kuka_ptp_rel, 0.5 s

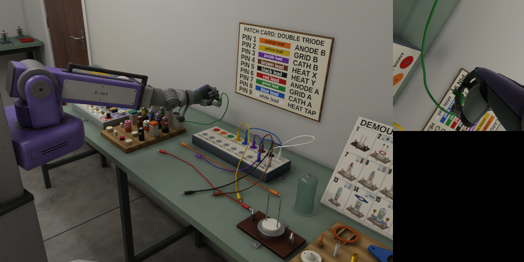R joints 18 72 26 -145 -15 64, 698 -273 172, 44 -89 -14, 90 44 4, 0, tips 18 37 104, 19 59 103, 7 33 71, -8 29 65, -18 31 58. Torso joints 714. Base. Camera -468 -1060 708, 71 56 -43, 63 -78 1

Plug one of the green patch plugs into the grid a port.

PTP_REL {A1 5.56, A2 -4.51, A3 29.2, A4 -5.26, A5 -2.00, A6 5.36}
